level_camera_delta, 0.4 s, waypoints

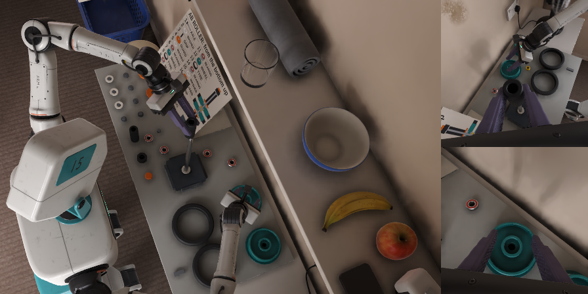R 293 1496 453, 34 79 51, 83 0 -55, 67. L 57 1170 568, 51 80 -33, -54 0 -84, 32. Base. Camera 1586, 12 91 39, 99 -13 0

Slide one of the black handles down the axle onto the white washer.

R500500500 L505638497499500499490 B500500500
